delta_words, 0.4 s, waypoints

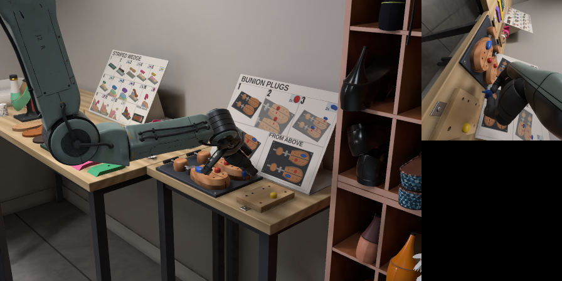R 104 524 1267, 64 72 26, -38 1 92, 4, tips 22 38 129, 24 69 131, 8 53 80, -14 50 71. Camera 597, 0 32 95, 100 1 0

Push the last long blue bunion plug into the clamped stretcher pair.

R up 10 away 26 cw 17 tipright 1 close 4t501506497i501494497m500501497r500501497
